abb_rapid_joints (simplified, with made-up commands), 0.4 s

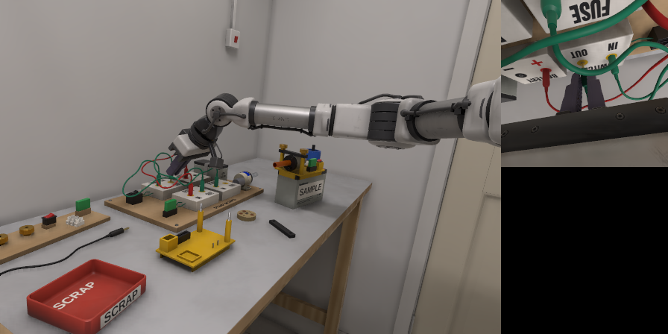R joints 59 79 -88 75 -114 52 -160, 947 -227 852, 63 -1 -78, 0 100 -1, 9. Torso joints 623. Base. Camera 377 411 1079, 46 -86 -23, -86 -49 10
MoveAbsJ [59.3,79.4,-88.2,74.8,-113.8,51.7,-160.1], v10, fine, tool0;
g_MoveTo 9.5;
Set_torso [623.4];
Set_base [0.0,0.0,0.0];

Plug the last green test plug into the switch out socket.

MoveAbsJ [58.8,78.1,-89.2,73.4,-114.5,50.4,-160.5], v40, fine, tool0;
g_MoveTo 0.0;
Set_base [0.1,0.0,0.0];
